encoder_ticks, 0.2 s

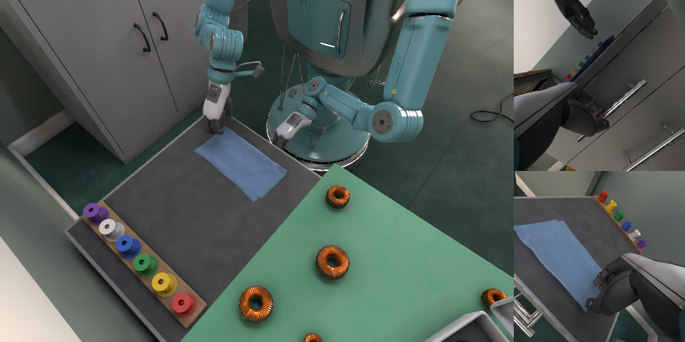R joints 48 12 -48 112 12 -102 44, 505 -48 663, -17 -2 -98, 98 13 -17, 28, tips 15 25 124, 21 68 125, 4 68 126. L joints 57 21 -119 105 -29 -96 117, 396 68 513, 38 0 -93, -93 1 -38, 0, tips 15 -40 124, 20 -55 126, 5 -54 125. Torso joints 115. Base. Camera 866 399 1358, -38 -34 -86, -65 76 -2
2588,2185,1504,3325,2181,892,2551,28,15,25,124,21,68,125,4,68,126,2693,2291,698,3246,1714,955,3380,0,15,-40,124,20,-55,126,5,-54,125,115,0,0,2048

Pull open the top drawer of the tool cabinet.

2587,2185,1503,3331,2179,889,2553,28,15,25,124,21,68,125,4,69,126,2692,2292,696,3253,1710,948,3378,0,18,-63,113,20,-36,118,5,-44,121,115,-4,0,2048
